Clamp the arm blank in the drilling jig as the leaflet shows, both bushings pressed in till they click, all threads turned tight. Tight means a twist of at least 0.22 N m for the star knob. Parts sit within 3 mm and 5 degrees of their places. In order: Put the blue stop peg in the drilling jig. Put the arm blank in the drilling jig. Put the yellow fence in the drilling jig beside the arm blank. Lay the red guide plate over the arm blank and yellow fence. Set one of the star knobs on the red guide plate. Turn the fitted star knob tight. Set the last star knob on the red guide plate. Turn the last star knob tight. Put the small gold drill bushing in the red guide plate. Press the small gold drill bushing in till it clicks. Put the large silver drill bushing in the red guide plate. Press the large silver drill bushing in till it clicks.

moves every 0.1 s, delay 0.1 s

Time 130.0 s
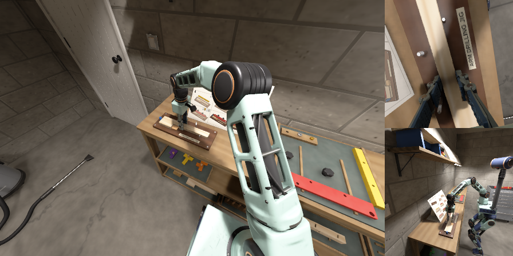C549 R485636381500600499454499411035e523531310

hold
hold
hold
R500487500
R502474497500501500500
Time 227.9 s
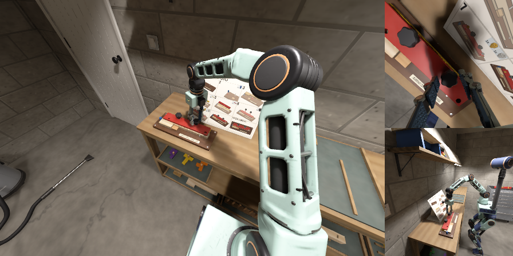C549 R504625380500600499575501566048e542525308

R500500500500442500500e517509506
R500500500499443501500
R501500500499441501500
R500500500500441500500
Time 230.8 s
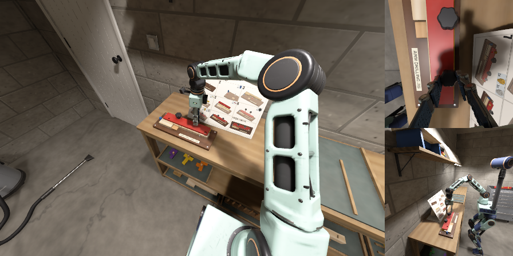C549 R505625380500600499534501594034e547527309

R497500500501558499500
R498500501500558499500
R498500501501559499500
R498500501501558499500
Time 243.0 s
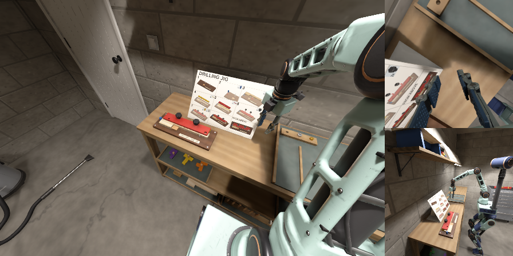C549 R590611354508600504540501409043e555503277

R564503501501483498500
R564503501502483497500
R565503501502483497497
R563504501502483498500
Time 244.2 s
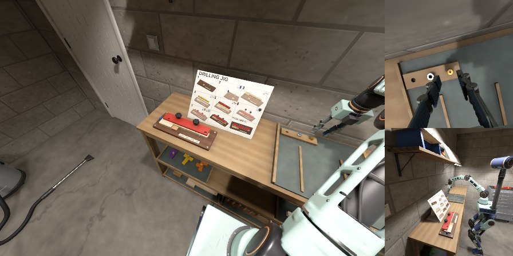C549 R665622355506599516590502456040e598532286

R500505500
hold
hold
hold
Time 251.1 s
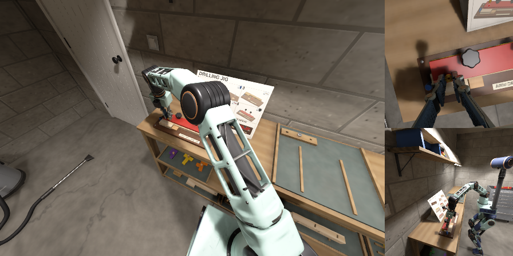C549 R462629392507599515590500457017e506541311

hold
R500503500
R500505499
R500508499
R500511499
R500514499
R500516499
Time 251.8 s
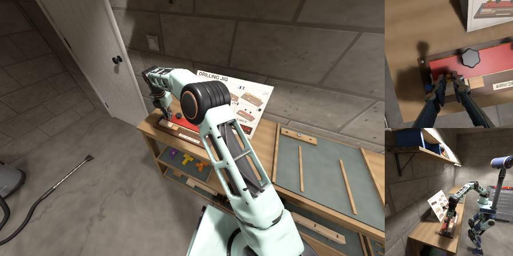C548 R462629392507598516590500457017e506541311

R500516499
hold
hold
R500508499
R500502500499500500510
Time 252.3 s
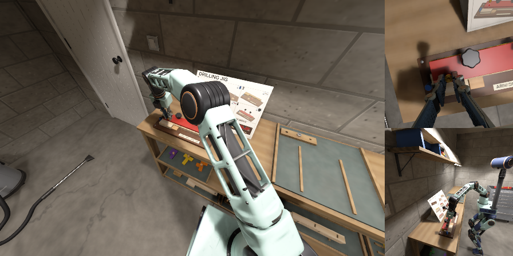C548 R462630392507598516590500457017e505541311

R500500500499500500507
hold
hold
R500500500499500500500
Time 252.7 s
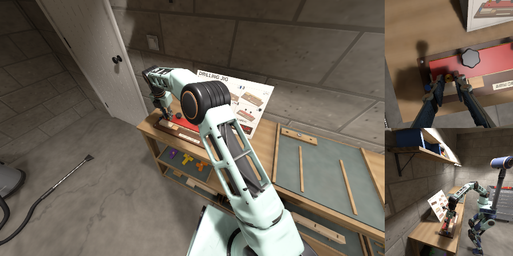C549 R462629392507599515590500457024e506541311

R501494502493500503500
R502488503489500505500
R503491503491500504500
R500497500496500502500
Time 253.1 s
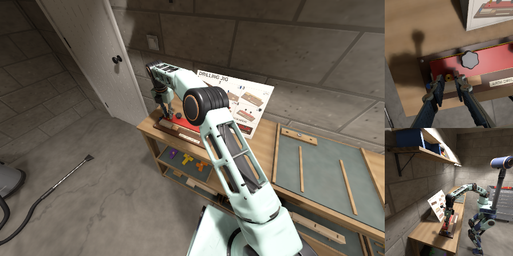C549 R463626393503600505590500457024e507546314

hold
R500500500500500500476
hold
hold
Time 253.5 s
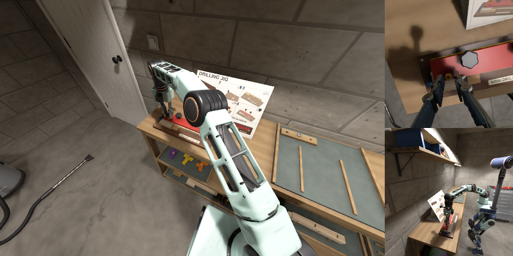C549 R463626393502600503590500457022e507549315

hold
hold
hold
hold
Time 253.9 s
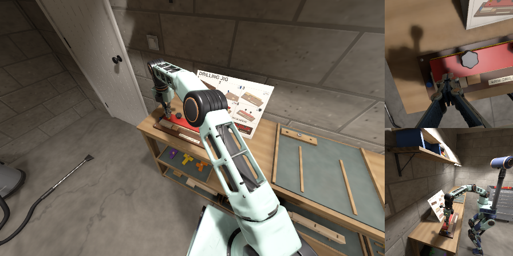C549 R463626393502600503590500457000e507549315

R500503500498500501500
R501506500496500502500
R501510500
R500512499
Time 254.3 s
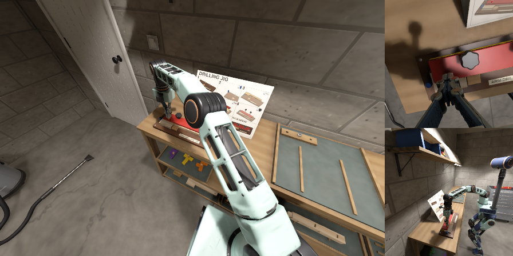C549 R463628393500600499590500457000e507552317

R499515499
R499518499
R499519499
R500519499
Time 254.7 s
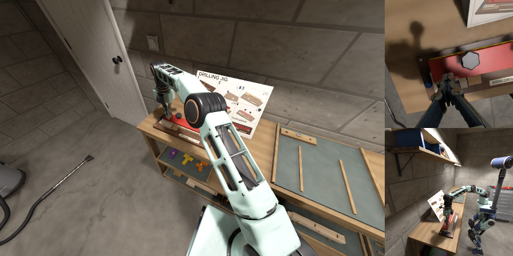C548 R462628393499600501590501457000e507552318

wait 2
R499510500
R499502500
R499497500
R500495500500500500527
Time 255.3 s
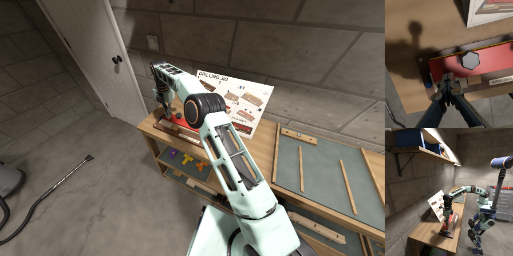C549 R463628393500600499590500457000e507553317

R500495500
hold
hold
hold
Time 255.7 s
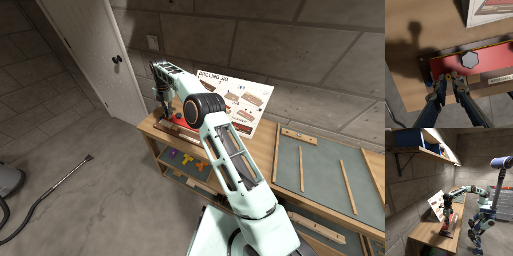C549 R463626393500600499590500457021e507553317

hold
R500501500
R500505500
R500508500
R500508500
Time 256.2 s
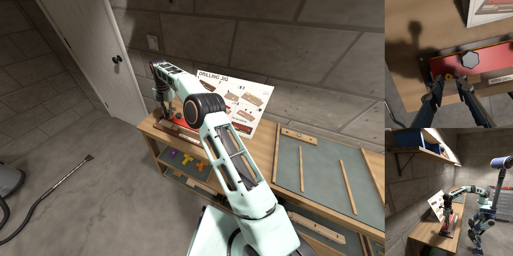C549 R463627393500600499590500457027e507553317

R500504500
hold
hold
R500500500500500500481
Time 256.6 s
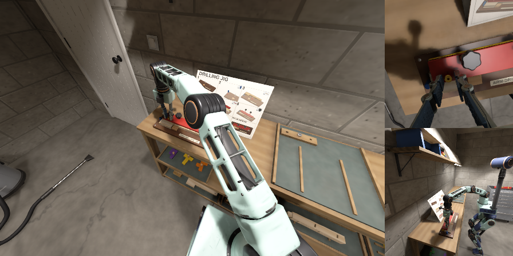C549 R463629392500600499590500457027e507553317

hold
hold
hold
hold
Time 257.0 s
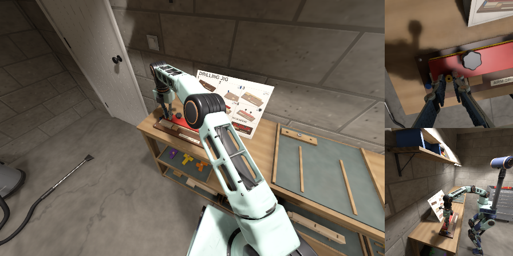C549 R463629393500600499590500457017e507553317

hold
hold
R501498500
R501497500
R501496500
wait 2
R500499500
hold
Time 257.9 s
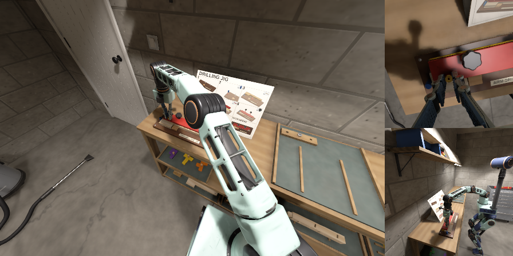C549 R463629392500600499590500457017e507553317

hold
hold
R501499500500500500515
hold
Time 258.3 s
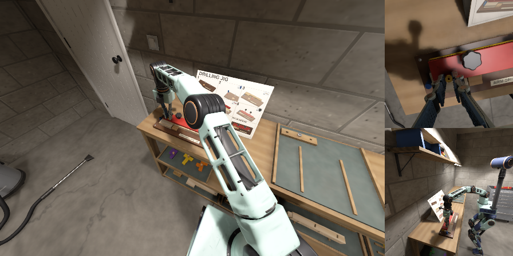C549 R462629393500600499590500457017e507553317

R500500499
hold
hold
hold
R500485500
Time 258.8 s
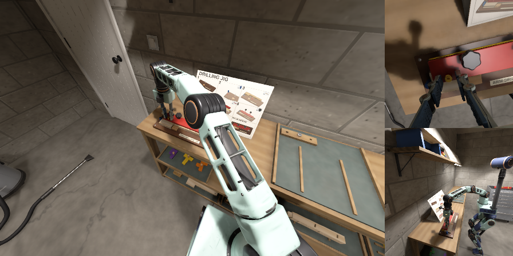C549 R463629392500600499590500457032e507553317

R502470498
R508469488
R514477476
R518482468
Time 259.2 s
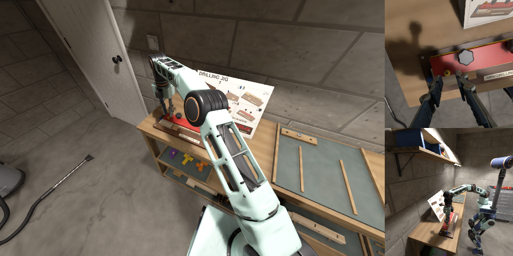C549 R464620390500600499590500457032e509547315

R523488459
R527494454
R536496453
R543497456499500500500
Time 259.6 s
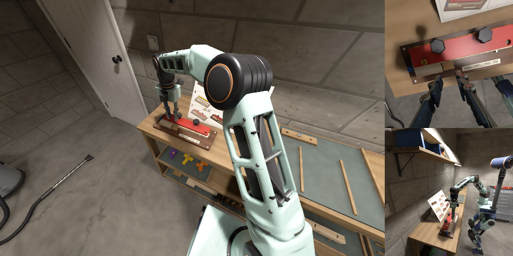C549 R474614374500600500590501457032e520522302

R552498463
R558498472499500500503
R561499481
R561499487498500499504
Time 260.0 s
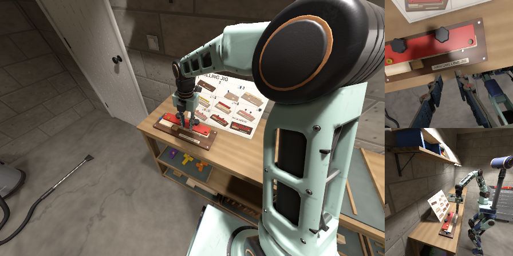C549 R495613358499600501590502457032e533507285

R564500491
R563500495499501500500
R563500497
R563500499499500499503
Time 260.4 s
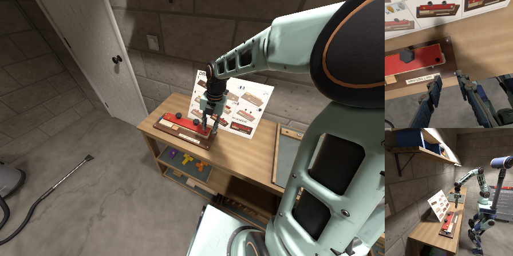C549 R523612353499600500590501456036e542502277

R563500502
R563500504
R563501503
R563501503
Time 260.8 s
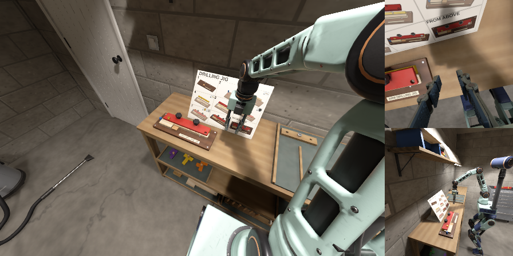C549 R551612354499600500590501456039e549502275

R564501504
R564501504500501500503
R563501504
R563502505
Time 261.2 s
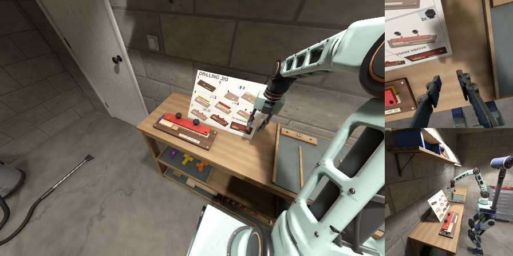C549 R579613355498600500590501456042e558505279

R563502506
R562502506e531517511
R563503505e533521511
R564504506501500499503
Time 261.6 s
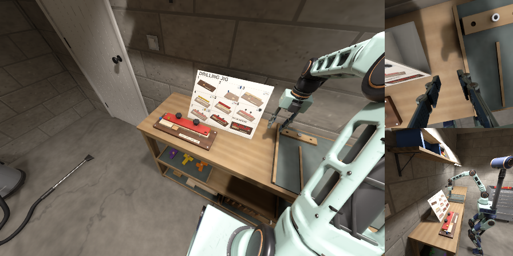C549 R607613357498600499590501456042e571512284

R563505508501500499503
R563505509
R560507509
R556508509500501499500
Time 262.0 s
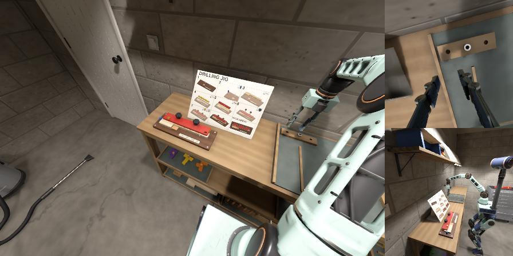C549 R635615360498600500590502456045e586525291

R540515506
R520521504
R507517502501500499500
R501511501
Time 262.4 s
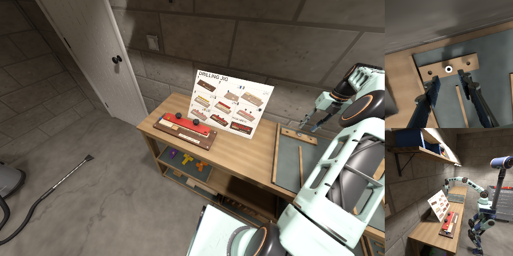C549 R652622363498600499589501455045e596542297

R499505501
hold
hold
R500500500
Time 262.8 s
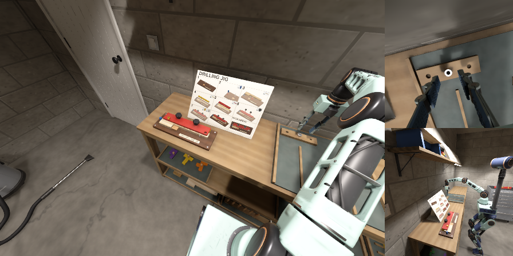C549 R653624363499600500589501455045e597542297

R500502500
R499513500
R499524499
R499524500
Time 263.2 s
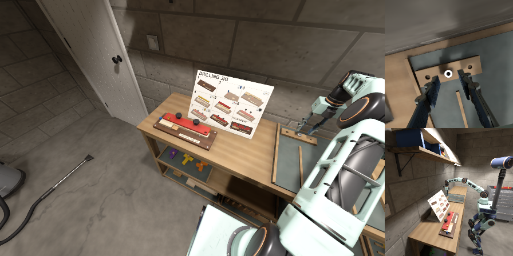C549 R653628363499600500589501455045e597543297

R500518500500500499465
R500509500
R500503500
hold
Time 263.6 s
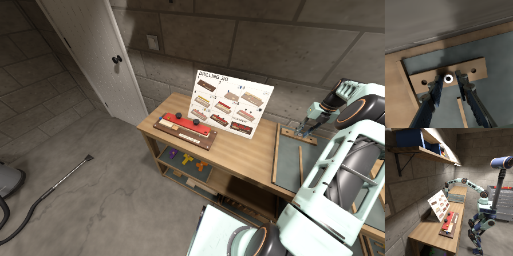C549 R653635363500600500589500455026e597544298

hold
hold
hold
hold
R500489500
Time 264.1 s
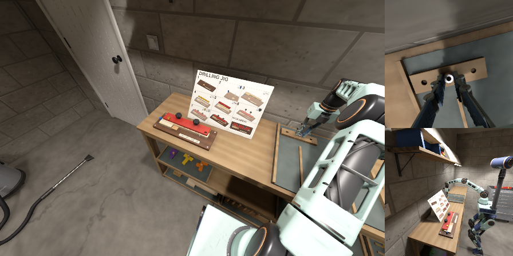C549 R653635363500600500589500455021e597544298

R499477500
R494470498
R486471495
R470477489
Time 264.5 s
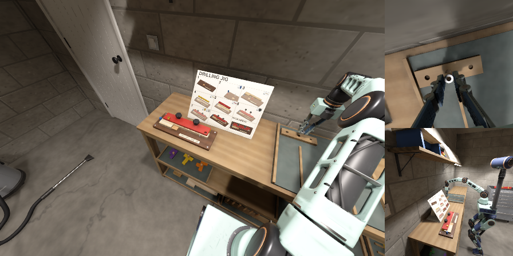C549 R652627363500600500589500455021e596540296

R454483483
R444487481
R442488483
R441491488
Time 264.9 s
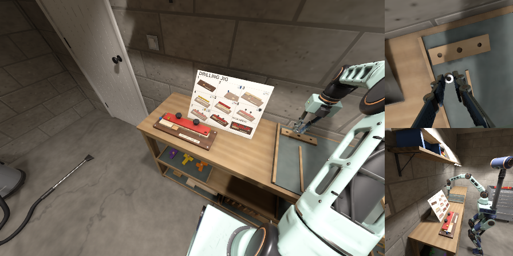C549 R633618356500600501589500455021e584521288

R440493494
R439494499
R439495503
R438497506
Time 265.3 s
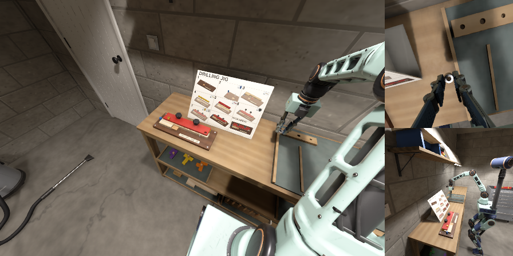C549 R607615353500600501589500455021e570509281

R439498508
R440498510
R439498511
R440499511
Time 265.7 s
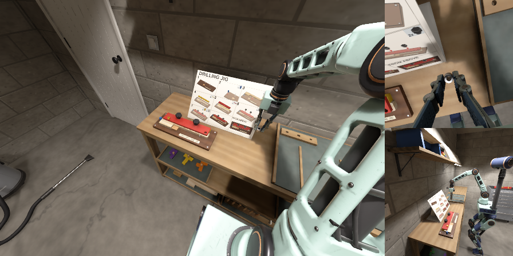C549 R580614357500600500589500455021e559505280

R440500511
R439500510
R439500508
R438502506
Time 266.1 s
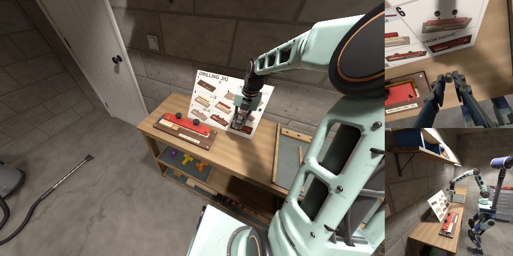C549 R553614361500600499589500455021e551505282

R439504504
R443507502
R449510501
R466517500
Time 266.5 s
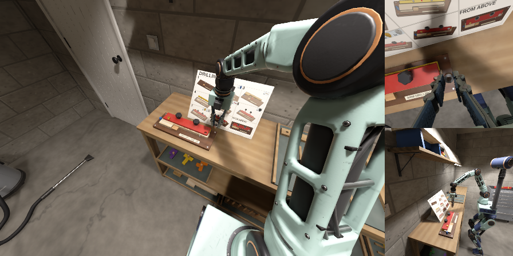C549 R527615363500600499589500455021e542507286

R485523500
R497519500
R500511500
R500504500
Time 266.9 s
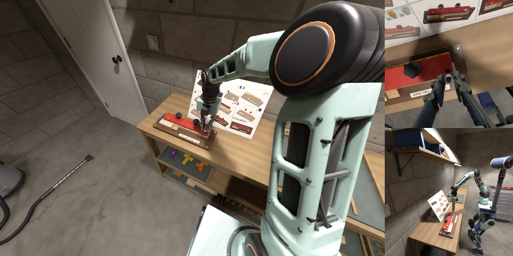C549 R517624363499600499589500455021e539510290

hold
hold
hold
R501501501500499500500
R502502503
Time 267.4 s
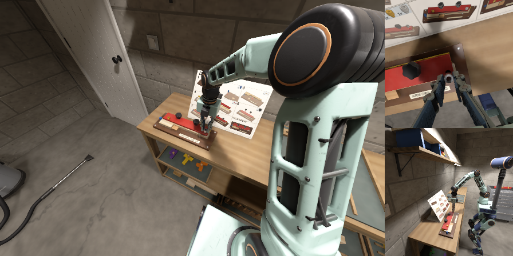C549 R517625363499600499589500455021e539510291

R502504503500499500500
R501505501
R500505500
R500505500
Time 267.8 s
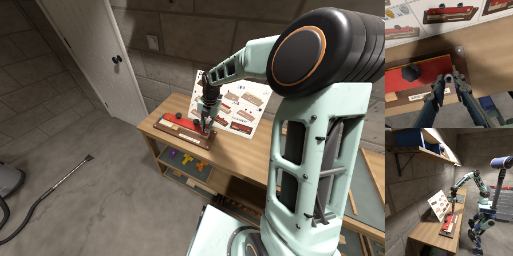C549 R518626364499600499590500456021e539511292

R500506499
R500506500
R501505500
R501503500
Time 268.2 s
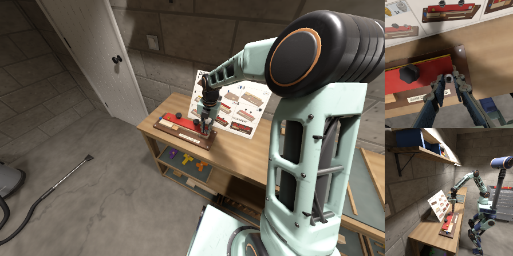C549 R518629364499600500590501456021e539511293

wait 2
R501501499
R501500499500500500510
R501500499500500500507
hold
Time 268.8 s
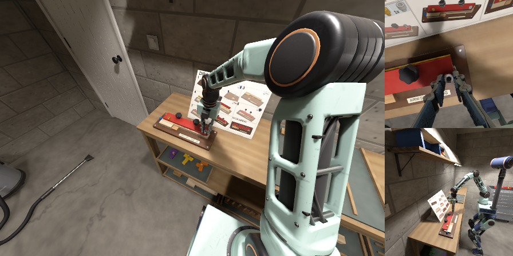C549 R518629364499600500590501456022e539511293

hold
R499499501
R499494501
R500489500
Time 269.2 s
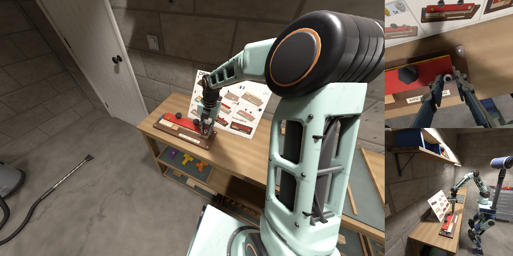C549 R518629364499600500590501456028e539511293

R501491500
hold
hold
R500501500500500500472
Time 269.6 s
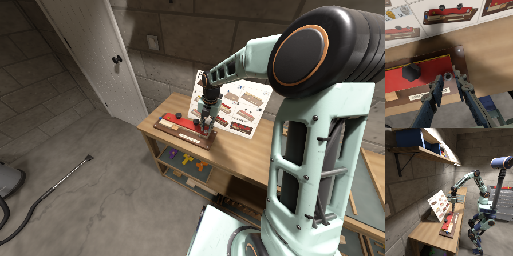C549 R518625364499600500590501456028e539510292

hold
hold
hold
hold
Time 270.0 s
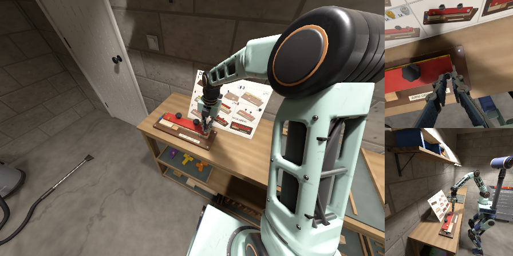C549 R518626364499600500590501456008e539510292

hold
hold
R500503500
R499506500
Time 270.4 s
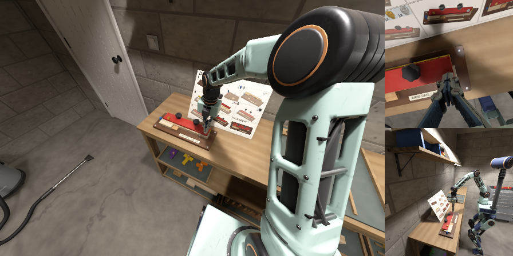C549 R518626364499600500590501456000e539510292

R500509499
R500510499
R500512498
R500514498
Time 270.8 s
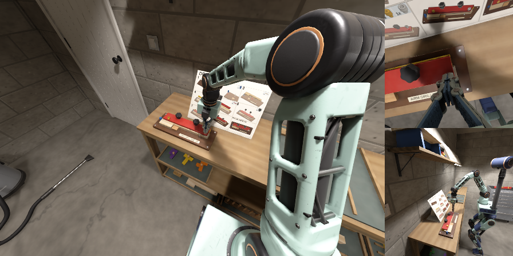C548 R518628365499600501590501456000e539511293

R501515498
hold
hold
R501507499
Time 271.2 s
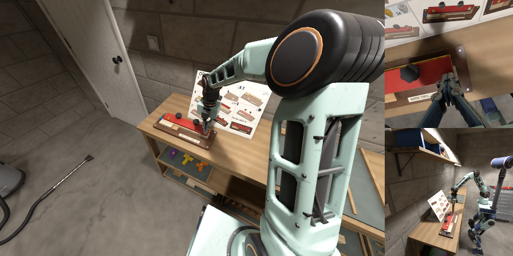C548 R518628365499600501590501456000e539511293

R500500500
R500496500
R500494500500500500531
R500495500
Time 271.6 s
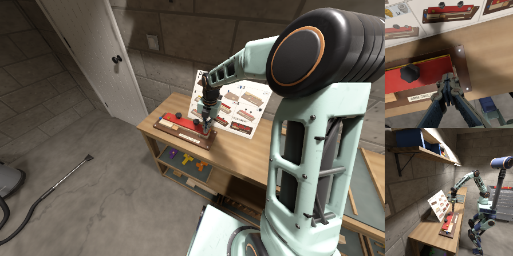C549 R518627364499600500590501456000e539511292

hold
hold
hold
hold
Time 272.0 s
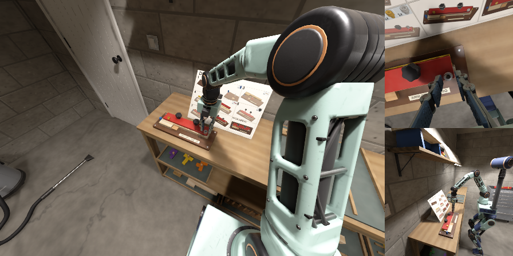C549 R518626364499600500590501456031e539510292

R500501500
R500505500
R500509500
R500507500
R500504500
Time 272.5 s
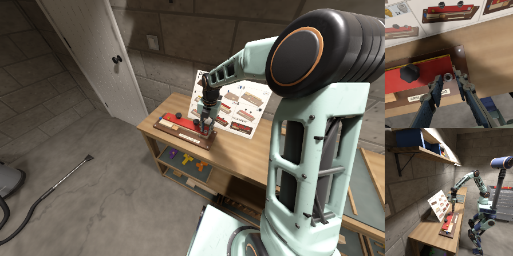C549 R518628364499600500590501456031e539511293

hold
hold
R500500500500500500479
hold
